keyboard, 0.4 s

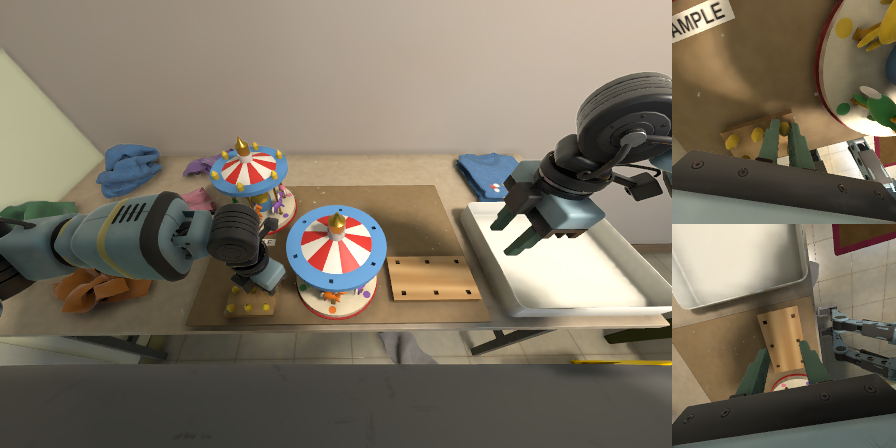R 299 321 227, 0 100 0, 1 0 -100, 43. L -155 489 204, 1 100 -1, 87 -1 -50, 13. Base. Head 0 51. Camera 535, 0 78 62, 100 0 0

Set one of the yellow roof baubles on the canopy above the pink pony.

L> d2 r42 s7 e1 x13
